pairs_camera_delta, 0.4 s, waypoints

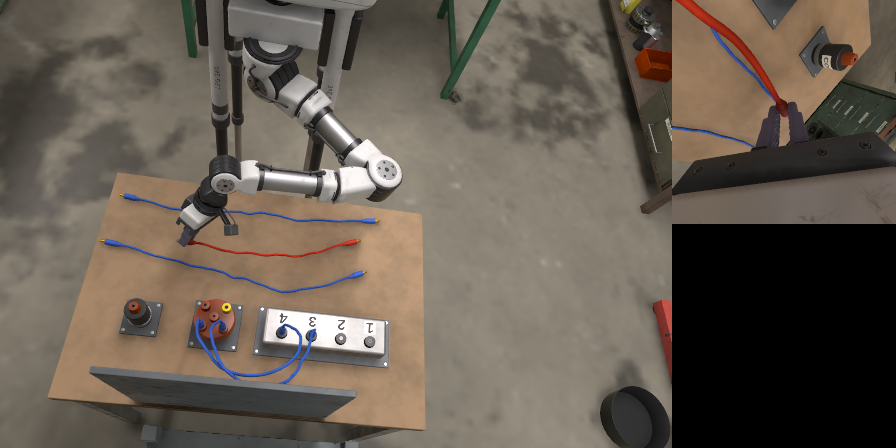R -354 35 1178, -53 62 57, -38 43 -82, 13. Base. Camera 1256, 16 -44 -88

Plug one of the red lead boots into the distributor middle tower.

position x=+44 y=+61 z=-54 rotation rx=-22.4 ry=+24.0 rz=+5.5 grip=-13
